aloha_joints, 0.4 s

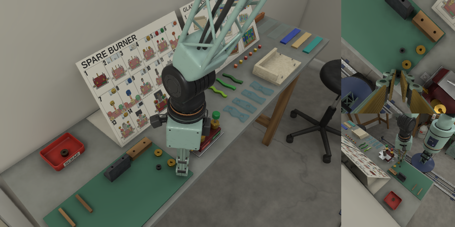R joints 7 40 118 0 21 -42, 692 -75 34, 0 0 -100, 57 -82 0, 14. Torso joints 147. Camera 408 293 753, 46 -51 -73, -74 -67 0
[0.114, 0.698, 2.068, 0.006, 0.375, -0.730, 0.08, 0.147]

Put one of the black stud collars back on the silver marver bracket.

[0.116, 0.675, 2.064, 0.006, 0.400, -0.737, 0.00, 0.147]
